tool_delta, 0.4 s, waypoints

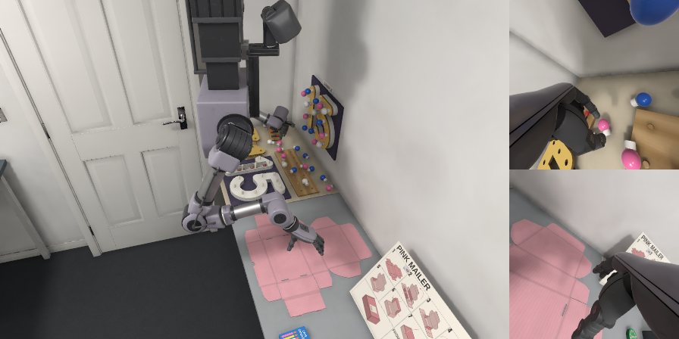R 175 1118 889, 1 99 -11, 100 0 7, 96, tips 15 -12 123, 26 105 124, 5 106 125, -16 106 122, -40 102 103. L 143 1191 1779, -18 98 0, -39 -8 -92, 15, tips 15 -25 124, 22 -67 126, 5 -44 74, -11 -40 66, -27 -37 60. Base. Camera 2082, -1 63 78, 100 2 0

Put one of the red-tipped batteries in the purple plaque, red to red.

R500500500t500500500 L418415519505503448499t500500500i500500500m500500500r500500500l500500500 B500500500
